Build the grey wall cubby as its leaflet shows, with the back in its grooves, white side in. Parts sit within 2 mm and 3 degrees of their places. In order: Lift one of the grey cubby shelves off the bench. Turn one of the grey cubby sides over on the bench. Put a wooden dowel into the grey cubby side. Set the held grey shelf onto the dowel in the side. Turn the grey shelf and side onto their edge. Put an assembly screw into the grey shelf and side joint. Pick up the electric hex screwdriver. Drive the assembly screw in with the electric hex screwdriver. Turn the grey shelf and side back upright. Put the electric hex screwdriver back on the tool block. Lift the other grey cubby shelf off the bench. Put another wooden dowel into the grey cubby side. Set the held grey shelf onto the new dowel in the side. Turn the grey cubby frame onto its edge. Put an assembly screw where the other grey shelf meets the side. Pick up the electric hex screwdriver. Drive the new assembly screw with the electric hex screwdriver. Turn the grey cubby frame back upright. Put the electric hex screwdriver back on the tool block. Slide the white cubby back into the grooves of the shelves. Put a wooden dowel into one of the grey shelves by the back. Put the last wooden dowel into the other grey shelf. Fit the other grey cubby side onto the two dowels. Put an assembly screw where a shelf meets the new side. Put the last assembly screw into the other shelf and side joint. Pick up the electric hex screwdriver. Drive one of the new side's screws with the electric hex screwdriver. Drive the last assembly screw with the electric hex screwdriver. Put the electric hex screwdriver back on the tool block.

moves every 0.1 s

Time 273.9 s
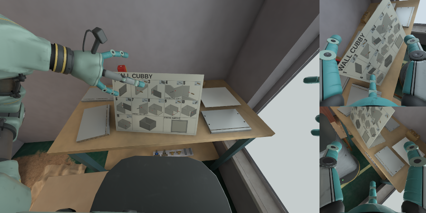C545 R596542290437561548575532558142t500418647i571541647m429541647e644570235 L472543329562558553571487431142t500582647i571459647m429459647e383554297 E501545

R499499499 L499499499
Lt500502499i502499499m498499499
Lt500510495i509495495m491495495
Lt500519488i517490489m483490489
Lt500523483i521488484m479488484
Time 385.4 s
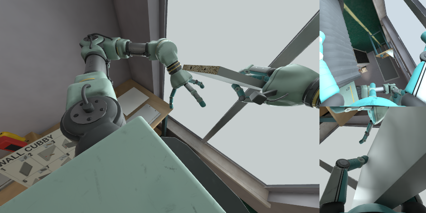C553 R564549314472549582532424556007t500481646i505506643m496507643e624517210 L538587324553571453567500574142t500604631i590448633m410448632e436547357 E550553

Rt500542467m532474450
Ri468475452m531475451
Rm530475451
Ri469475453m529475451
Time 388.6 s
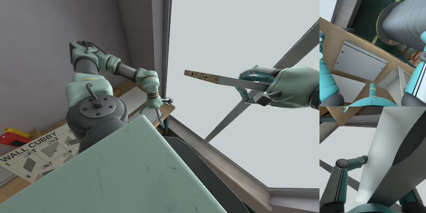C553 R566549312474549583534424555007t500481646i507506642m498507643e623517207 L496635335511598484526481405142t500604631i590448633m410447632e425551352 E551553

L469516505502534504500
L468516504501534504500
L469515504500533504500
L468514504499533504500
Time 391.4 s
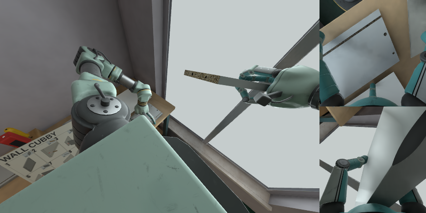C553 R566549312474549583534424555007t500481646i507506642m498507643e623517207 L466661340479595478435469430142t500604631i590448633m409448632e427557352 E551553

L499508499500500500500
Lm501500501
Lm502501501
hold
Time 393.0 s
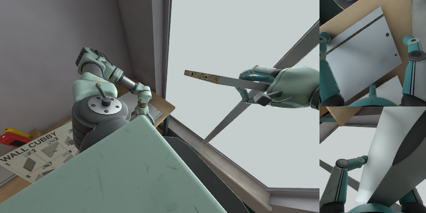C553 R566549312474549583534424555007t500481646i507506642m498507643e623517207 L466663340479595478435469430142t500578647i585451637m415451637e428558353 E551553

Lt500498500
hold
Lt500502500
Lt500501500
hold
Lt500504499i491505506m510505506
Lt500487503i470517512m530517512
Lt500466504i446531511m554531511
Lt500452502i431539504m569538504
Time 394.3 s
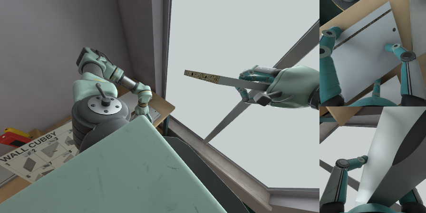C553 R566549312474549583534424555007t500481646i507506642m498507643e623517207 L466662340478595476436467431123t500541650i580474642m420473642e428558353 E551553

Lt500491499i432519500m567520500
Lt500497500i438515503m561516503
Lt500504500i448509506m552510506
Lt500513500i458503507m542504507
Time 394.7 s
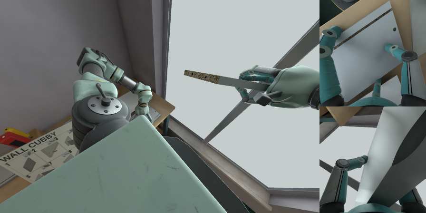C553 R566549312474549583534424555007t500481646i507506642m498507643e623517207 L466663340478594476436467431123t500541650i580475642m420474642e428558353 E551553

Lt500521500i468498508m532498508
Lt500526498i478492506m522492506
Lt500537492i500482498m499482498
Lt500513496i481494505m519494505
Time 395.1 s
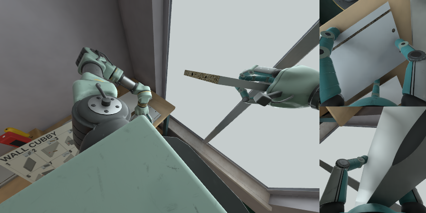C553 R566549312474549583534424555007t500481646i507506642m498507643e623517207 L466663340479595477435469430142t500570649i582467641m419467641e428558353 E551553

L501499500i477498507m523499507
L501497500i473504508m527504508
L500495500i470504508m530505508
L500493500i467505508m533505508
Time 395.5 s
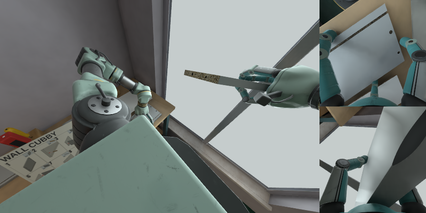C553 R566549312474549583534424555007t500481646i507506642m498507643e623517207 L466662340479595478435469430142t500573646i581462640m419462641e427558353 E551553

L500490499i464506508m536506508
L500488498i460506508m539506508
L500484498i457507508m543507508
L500480498i454507508m546507508
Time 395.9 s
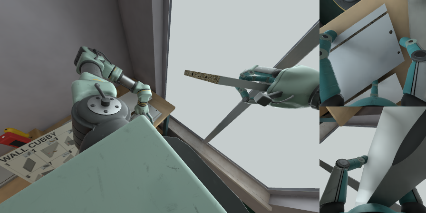C553 R566549312474549583534424555007t500481646i507506642m498507643e623517206 L466660340479595477435469430142t500573647i580462641m420462641e426556352 E551553

L500477499i451508508m549508507
L500478499i447508507m552508507
L500482499i444509507m555509506
Li441510506m558509506
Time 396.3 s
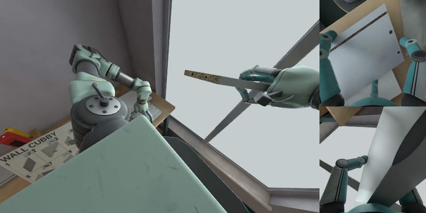C553 R566549312474549583534424555007t500481646i507506642m498507643e623517206 L466654340479595477435469430142t500573647i580462641m420463641e424554351 E551553

Li438510505m560509505
L500496498i437510505m562509505
Li436509505m564508505
Li436508505
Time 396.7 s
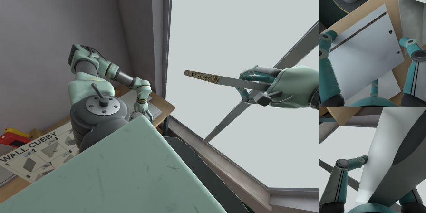C553 R566549312474549583534424555007t500481646i507506642m498507643e623517206 L466653340479595477435469430142t500573647i580462641m420462641e423554350 E551553

Li435507504m565507504
Li435506504m565506504
Li434506504m566505504
Li434505504m566505504
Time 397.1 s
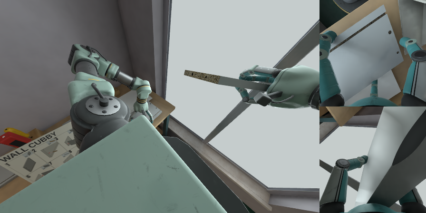C553 R566549312474549583534424555007t500481646i507506642m498507643e623517206 L466653340479595477435469430142t500573647i580461640m420461641e423554351 E551553

Li433505504m567504504
Li433504503m567504503
Li432503503m568503503
hold
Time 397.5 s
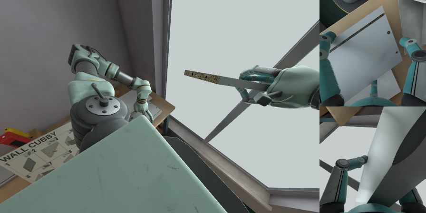C553 R566549312474549583534424555007t500481646i507506642m498507643e623517206 L466653340479595477435469430142t500573647i580459640m420460640e423554350 E551553

Li431503503m569502503
Li431502502
hold
hold
Li431502502
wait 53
L503497499501496500500
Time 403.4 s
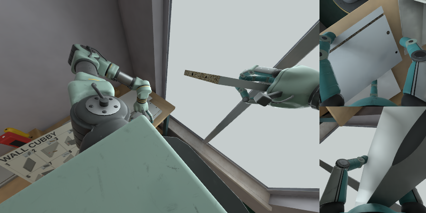C553 R566549312474549583534424555007t500481646i507506642m498507643e623517206 L466653340479595477435469430142t500573646i580458640m420460640e423554350 E551553

L506496500501490500500
L511495500501481500500
L515494500501473499500
L519494500501467499500
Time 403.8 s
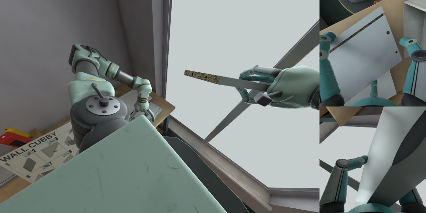C553 R566549312474549583534424555007t500481646i507506642m498507643e623517206 L469653340482595475446469422142t500573646i580458640m420460640e423554351 E551553

L521494501501463498500
L522494502501461499500
L523494503501460499500i431502502
L523495504500460499500
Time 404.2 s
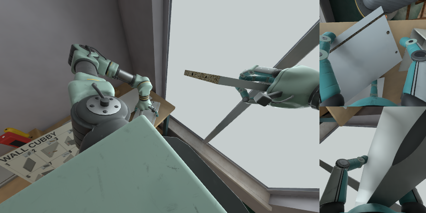C553 R566549312474549583534424555007t500481646i507506642m498507643e623517206 L475652341492595471475470408142t500573646i579458640m420460640e423553350 E551553

L523496506501460499500
L523497507501460499500
L523497507501460500500
L522497507500460500500
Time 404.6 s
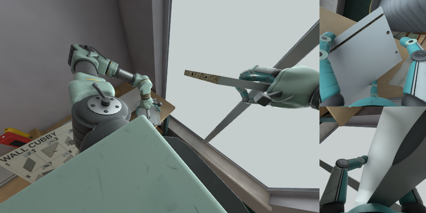C553 R566549312474549583534424555007t500481646i507506642m498507643e623517206 L482651343505595470515470406142t500573646i579458640m419460640e423553350 E551553

L520497508500460500500
L518497509501461500500
L516497510501461500500
L515497509501461500500
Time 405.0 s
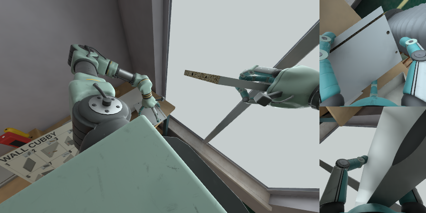C553 R566549312474549583534424555007t500481646i507506642m498507643e623517206 L489651346517595476556470423142t500573646i579458640m419460640e422553350 E551553

L514497510501460500500
L513497509501460499500
L510497510501460500500
L507498509500460500500
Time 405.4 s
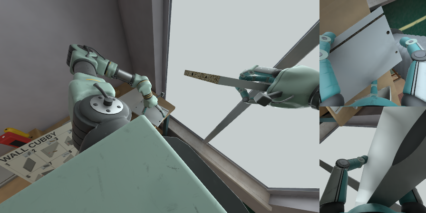C553 R566549312474549583534424555007t500481646i507506642m498507643e623517206 L493651349525595484579470447142t500573646i579458640m419460640e422553350 E551553

L505497510500460500500
L503497509500460500500
L502497510500460500500
L501497510501460500500
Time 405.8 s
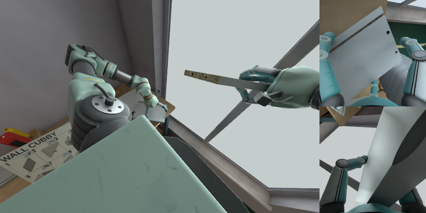C553 R566549312474549583534424555007t500481646i507506642m498507643e623517206 L495651353530595495594470484142t500573646i579458640m419460640e421553349 E551553

L499498509500460500500
L497498509500459500500
L497497509500460500500
L496497509500460500500
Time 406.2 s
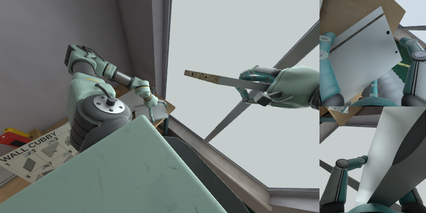C553 R566549312474549583534424555007t500481646i507506642m498507643e623517206 L495651357529595508592470523142t500573646i579458640m419460640e421553349 E551553

L496497508500462501500
L496498506500468501500
L497498504500476501500
hold
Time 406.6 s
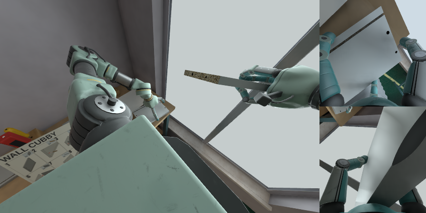C553 R566549312474549583534424555007t500481646i507506642m498507643e623517206 L493651360524595518577470556142t500573646i579458640m419460640e422554350 E551553

L499497500500493500500
hold
hold
hold
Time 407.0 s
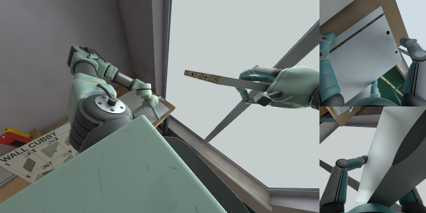C553 R566549312474549583534424555007t500481646i507506642m498507643e623517206 L493651361523595520572470563142t500573646i579458640m419460640e422555350 E551553

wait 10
L500502499501500500500
L500506499
L500514499502500499500
L500519499503500498500
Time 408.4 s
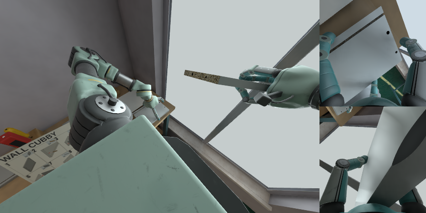C553 R566549312474549583534424555007t500481646i507506642m498507643e623517207 L493652361523595521572469562142t500573646i579458640m419460640e423556350 E551553

L501521499503501497500
L501519499
L501514499i431502502
L500509499
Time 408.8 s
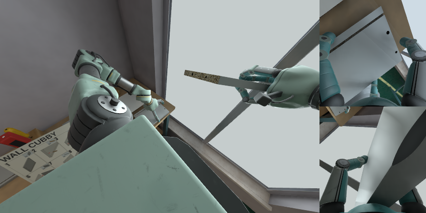C553 R566549312474549583534424556007t500481646i507506642m498507643e623517206 L494660361526594523571465561142t500573646i579457640m419460640e424559350 E551553

hold
hold
hold
hold
hold
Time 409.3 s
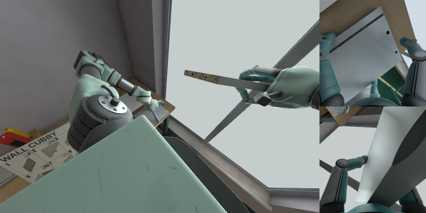C553 R566549312474549583534424555007t500481646i507506642m498507643e623517206 L494661361526594523571465561142t500573646i579457640m419460640e425560351 E551553

Lt500508498i445492506m555492507
Lt500526489i455487505m545487505
Lt500529486i462485505m539484505
Li463490505m538488505
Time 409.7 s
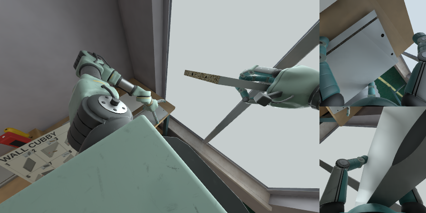C553 R566549312474549583534424555007t500481646i507506642m498507643e623517206 L494661361526594523571465561142t500598636i581441636m419445636e425560351 E551553

L499498498i465497508m537491506
Li466502509m536495507
Li468505510m534498508
Li469506511m532501509
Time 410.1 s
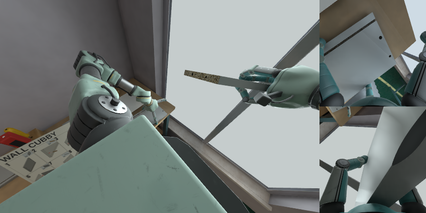C553 R566549312474549583534424555007t500481646i507506642m498507643e623517207 L494661361526594523571465561142t500603632i581438633m420437634e425560351 E551553

Li470508511m530504510
Li471508511m529505510
Li472508511m527507510
Li474508511m526508511
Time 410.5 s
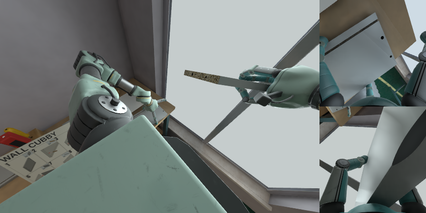C553 R566549312474549583534424555007t500481646i507506642m498507643e623517207 L494661361526594523571465561142t500603632i581443635m419439634e425560351 E551553

Li475507510m525508510
Li476507510m523508510
Li478506509m522508510
Li480506509m520507509
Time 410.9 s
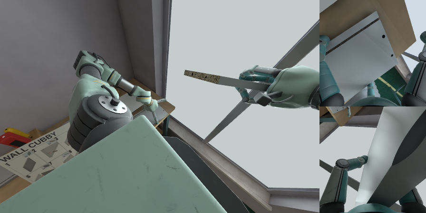C553 R566549312474549583534424555007t500481646i507506642m498507643e623517207 L494661361526594523571465561142t500603632i581446636m419444636e425560351 E551553

Li481506508m519506509
Li483505508m517506508
Li484503507m515506508
Li486503507m514505508
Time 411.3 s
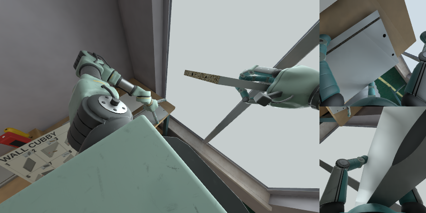C553 R566549312474549583534424555007t500481646i507506642m498507643e623517206 L494661361526594523571465561142t500603632i581448637m418448637e425560351 E551553

Li488502506m512505507
Li489502505m510504506
Li491502505m509504505
Li492502504m507504504
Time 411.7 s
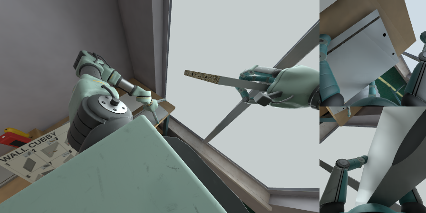C553 R566549312474549583534424555007t500481646i507506642m498507643e623517206 L494661361526594523571465561142t500603632i581448637m418450638e425560351 E551553

Li494502503m506503503
Li496502502m504503502
Li497501501m503501501
Li499501501m502500501
Li501501500m500499500
Li502501499m499499499
Li503501499m498498499
Li503500498m497498498
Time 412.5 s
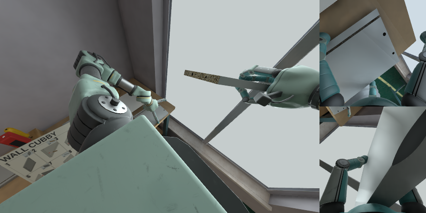C553 R566549312474549583534424555007t500481646i507506642m498507643e623517207 L494661361526594523571465561142t500603632i585450636m416450636e425560351 E551553

Li505499497m495498497
Li504498497m496499497
hold
L500497498
L500492498m499499499
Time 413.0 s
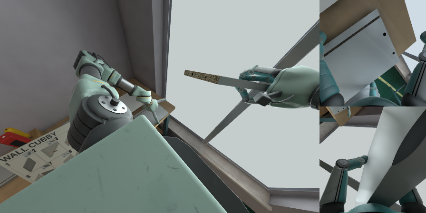C553 R566549312474549583534424555007t500481646i507506642m498507643e623517207 L494661361526594523571465561142t500603632i589448633m411449634e425560351 E551553

L500484498
L500473499
L500466499
L500466498
